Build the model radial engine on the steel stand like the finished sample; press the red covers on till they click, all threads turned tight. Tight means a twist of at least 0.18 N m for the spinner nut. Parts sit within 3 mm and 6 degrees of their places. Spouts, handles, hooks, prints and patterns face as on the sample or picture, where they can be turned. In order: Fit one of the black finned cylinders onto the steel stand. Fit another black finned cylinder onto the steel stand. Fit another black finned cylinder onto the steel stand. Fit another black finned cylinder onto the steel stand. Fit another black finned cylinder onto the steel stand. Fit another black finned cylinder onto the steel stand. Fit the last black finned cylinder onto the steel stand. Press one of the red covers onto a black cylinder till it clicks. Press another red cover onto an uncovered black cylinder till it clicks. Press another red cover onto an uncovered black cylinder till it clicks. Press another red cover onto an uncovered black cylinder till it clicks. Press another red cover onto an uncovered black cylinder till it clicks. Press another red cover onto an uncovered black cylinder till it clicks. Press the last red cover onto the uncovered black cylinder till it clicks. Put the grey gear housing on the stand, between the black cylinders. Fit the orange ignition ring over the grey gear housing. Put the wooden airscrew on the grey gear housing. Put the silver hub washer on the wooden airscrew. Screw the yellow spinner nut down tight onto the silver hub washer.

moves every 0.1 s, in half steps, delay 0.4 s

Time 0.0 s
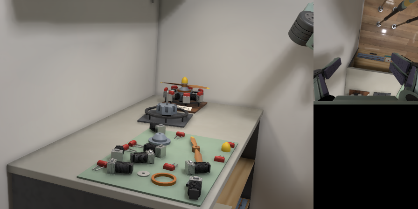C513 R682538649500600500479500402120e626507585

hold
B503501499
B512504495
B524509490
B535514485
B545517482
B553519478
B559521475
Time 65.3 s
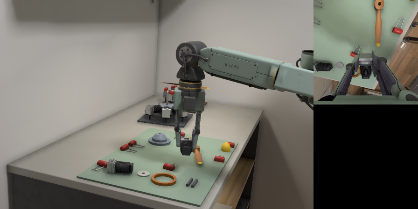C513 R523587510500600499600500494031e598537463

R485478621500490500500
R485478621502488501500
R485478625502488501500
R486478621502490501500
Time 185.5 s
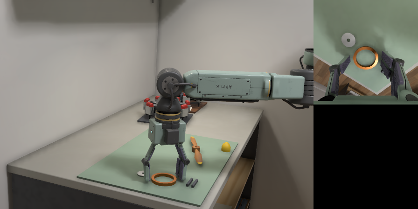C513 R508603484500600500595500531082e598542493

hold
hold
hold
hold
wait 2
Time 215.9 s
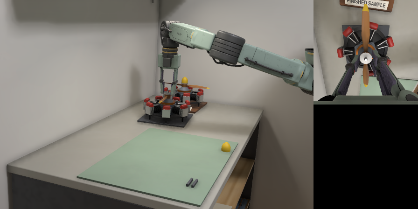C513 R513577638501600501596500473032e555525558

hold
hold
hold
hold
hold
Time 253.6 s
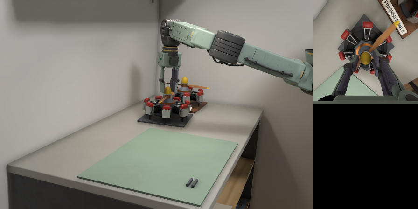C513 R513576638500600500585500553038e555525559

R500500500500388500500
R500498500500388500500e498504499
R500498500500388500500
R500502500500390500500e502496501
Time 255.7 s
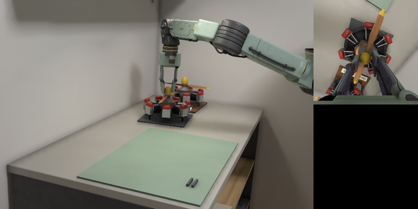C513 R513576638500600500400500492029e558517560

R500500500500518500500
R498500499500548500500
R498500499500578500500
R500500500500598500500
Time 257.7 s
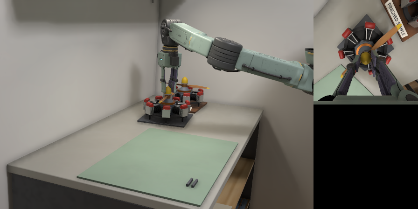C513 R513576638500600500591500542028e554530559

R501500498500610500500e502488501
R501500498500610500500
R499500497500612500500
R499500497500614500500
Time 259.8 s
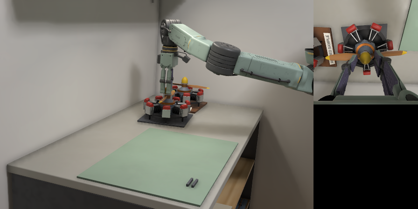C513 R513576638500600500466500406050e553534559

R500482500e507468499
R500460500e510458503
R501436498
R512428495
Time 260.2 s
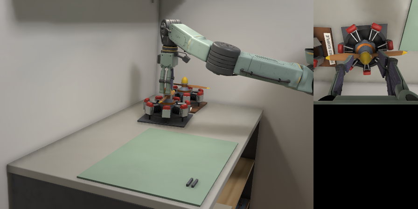C513 R513576638500600500466500406065e553534559

R530434486
R545450478
R553462471
R550476474
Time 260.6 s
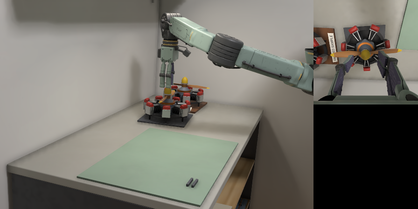C513 R513568638500600500466500406065e554526560

R540486480
R527490487
R515494492
R507498495
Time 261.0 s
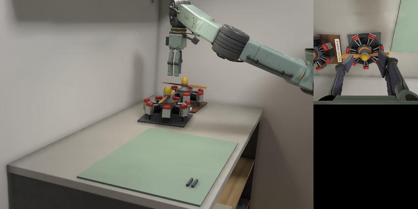C513 R521556633500600500466500406065e557520555

R504500497
hold
hold
hold
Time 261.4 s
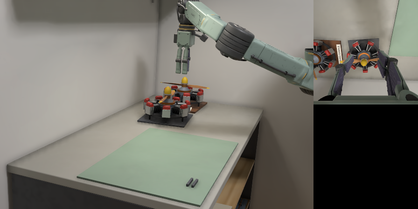C513 R528554630500600500466500406065e559519550

hold
hold
hold
hold
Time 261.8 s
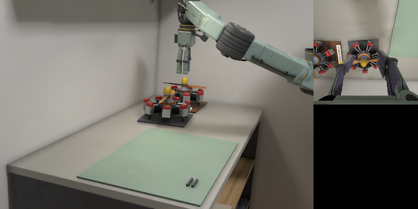C513 R528554630500600500466500406065e559519550

hold
hold
hold
hold
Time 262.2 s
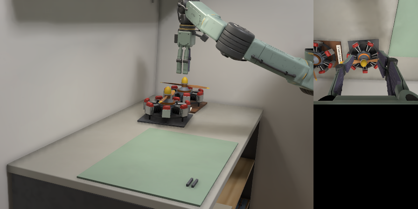C513 R528554630500600499466500406065e559519550

hold
hold
hold
hold
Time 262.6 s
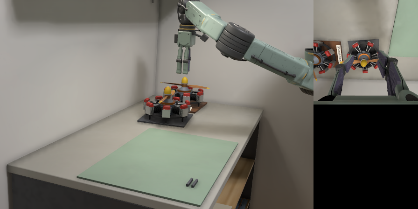C513 R528554630500600499466500406065e559519550

done
